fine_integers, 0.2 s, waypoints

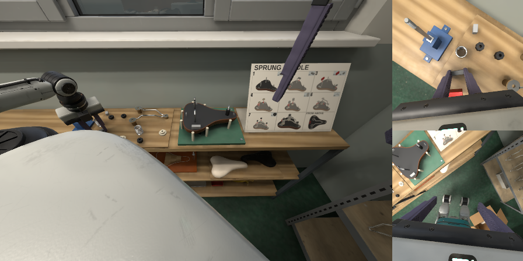R 372 10 353, 0 0 -100, 0 -100 0, 128. L 140 670 26, 2 22 -97, 100 -10 0, 37. Base. Camera 130 53 468, 51 46 -73, 67 -75 0
37226,1007,35255,-31408,-19,-3,12800,13965,66960,2556,-22085,-19981,-2498,3706,0,0,0

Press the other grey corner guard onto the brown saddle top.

37227,1006,35256,-31408,-19,-4,12800,14093,66812,3556,-22268,-19796,-2519,2707,-3,0,0
